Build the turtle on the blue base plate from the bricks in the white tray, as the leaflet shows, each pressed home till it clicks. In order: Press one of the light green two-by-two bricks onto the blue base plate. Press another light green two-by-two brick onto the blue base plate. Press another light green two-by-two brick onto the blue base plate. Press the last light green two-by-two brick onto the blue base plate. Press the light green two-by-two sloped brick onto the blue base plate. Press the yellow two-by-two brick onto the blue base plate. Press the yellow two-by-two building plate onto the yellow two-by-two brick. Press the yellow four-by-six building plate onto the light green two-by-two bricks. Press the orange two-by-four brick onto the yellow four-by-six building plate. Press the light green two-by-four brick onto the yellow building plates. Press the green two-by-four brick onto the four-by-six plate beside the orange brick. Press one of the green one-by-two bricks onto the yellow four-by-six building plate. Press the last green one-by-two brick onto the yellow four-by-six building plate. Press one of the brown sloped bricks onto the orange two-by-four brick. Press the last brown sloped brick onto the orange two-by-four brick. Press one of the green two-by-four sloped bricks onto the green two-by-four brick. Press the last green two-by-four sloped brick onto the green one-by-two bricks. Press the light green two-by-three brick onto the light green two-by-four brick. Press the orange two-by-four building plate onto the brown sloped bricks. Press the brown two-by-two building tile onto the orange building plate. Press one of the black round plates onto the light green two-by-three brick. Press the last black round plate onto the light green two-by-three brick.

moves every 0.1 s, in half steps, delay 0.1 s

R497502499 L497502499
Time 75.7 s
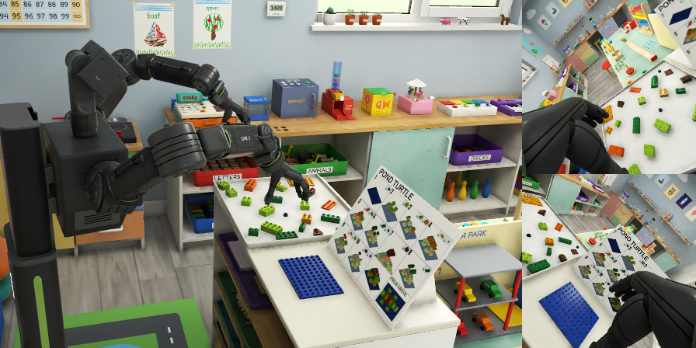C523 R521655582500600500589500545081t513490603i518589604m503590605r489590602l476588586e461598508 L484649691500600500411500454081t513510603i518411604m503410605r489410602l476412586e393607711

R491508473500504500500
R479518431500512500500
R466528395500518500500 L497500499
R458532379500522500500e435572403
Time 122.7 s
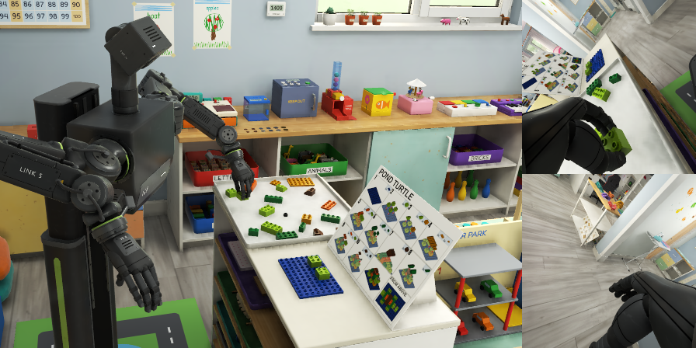C523 R448654473500600500580500440081t513490603i518589604m503590605r489590602l476588586e357592498 L494706690512599507448500586027t513481605i520442605m505441605r492464547l482465543e418624718

L555500374499510498500t501483496i499508498m499507498
L555500374497510499500t502481495i499510497m499508497
L555500374497510499500t502480494m500509497
L555502374497510499500t502479494i499511497m500509497
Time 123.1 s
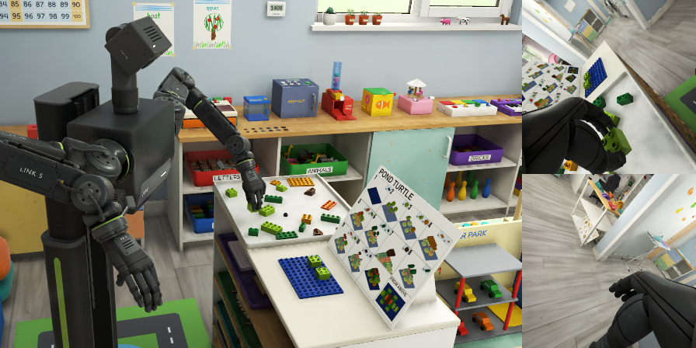C523 R448654473500600500580500440081t513490603i518589604m503590605r489590602l476588586e357592498 L503706669513599506454500589027t513481605i520442605m505441605r492464547l482465543e437623721

L553502375499510498500t502477493m500510496
L554500377499510498500i499512497
L554500377499510498500
L556500376497510499500
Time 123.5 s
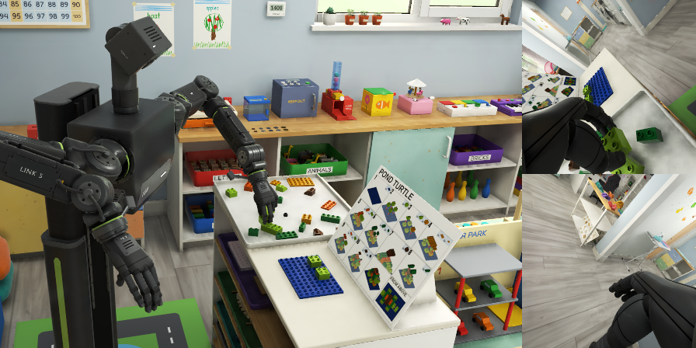C523 R448654473499600500580500440081t513490603i518589604m503590605r489590602l476588586e357592498 L512707648513599505460501592026t513480605i520442605m505441605r492464547l482465543e457629718

L556500376498510501500e622526438
L554502377500510500500t502478494i498511497m499509497
L554502379499508498500t502480494i498510497
L552508384499508498500
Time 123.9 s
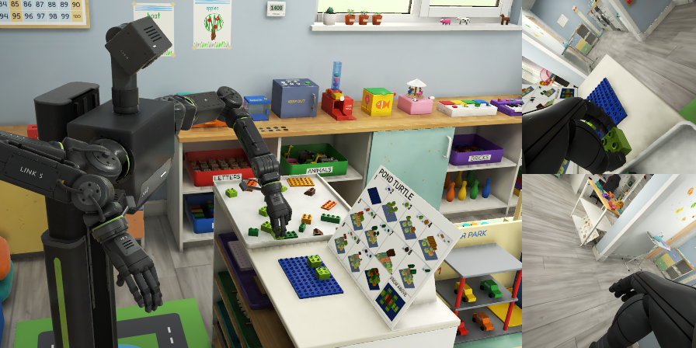C523 R448654473499600500580500440081t513490603i518589604m503590605r489590602l476588586e357592498 L522706627513599503466502594026t513481605i520442605m505442605r492464547l482465543e478634708

L547514392499508498500t502481495i499509498m500508498
L538524413499508498500i499510498
L525536440499506498500t502480494m500508497
L515538468t502481495
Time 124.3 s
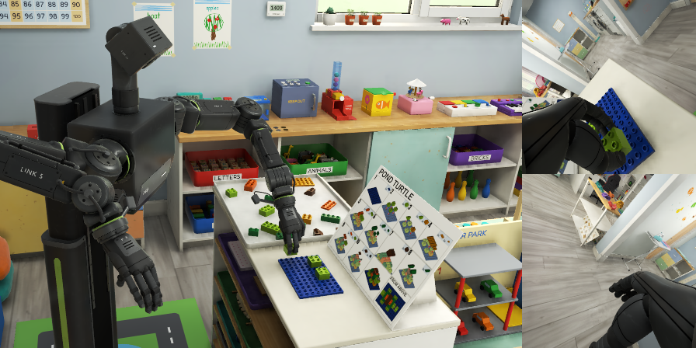C523 R448654473499600500580501440081t513490603i518589604m503590605r489590602l476588586e358592498 L530708608513599502471502596026t513480605i520441605m505441605r492464547l482465543e493639694

L506528487t502482495i499509497
Lt501483496i499509498m500507498
Lt501484496
Lt501481495i499510498m500508498
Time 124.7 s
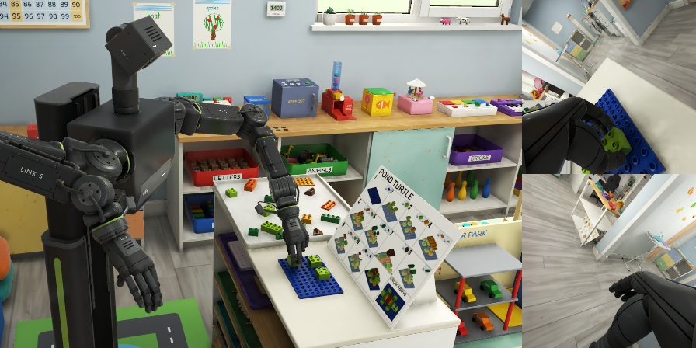C523 R448654473499600500580501440081t513490603i518589604m503590605r489590602l476588586e357592498 L532713604513599502472502596026t513481605i520442605m505441605r492464547l482465543e496642689

hold
Lt502482495
Lt502484496i499509498m499507497
L497502503t502485497i499508498
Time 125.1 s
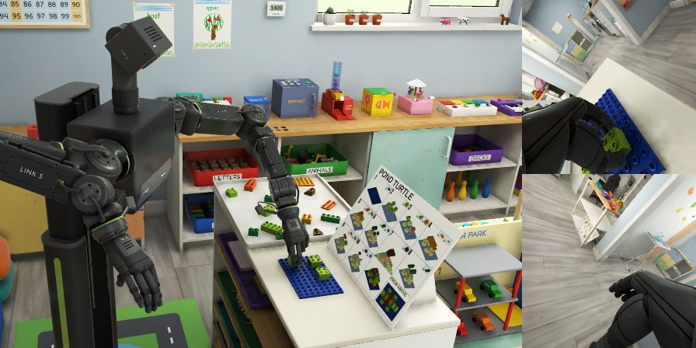C523 R448654473499600500580501440081t513490603i518589604m503590605r489590602l476588586e357592498 L532713604514599502472502596026t513481605i520442606m506441605r492464547l482465543e496642689

L497500503t501486497m500506498
Lm500506498
Lt501484496
hold
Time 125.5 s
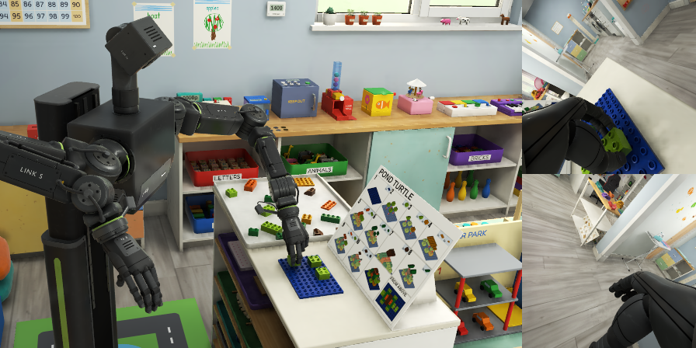C523 R448654473499600500580501440081t513490603i518589604m503590605r489590602l476588586e357592498 L532713604514599502472502596027t513481605i520442606m505441605r492464547l482465543e496642690

Lt501483496
Lm500507498
L498502501t501482495i499509498
L497506499501502502500
L498508496503502501500t502483496
L498506496t502484496
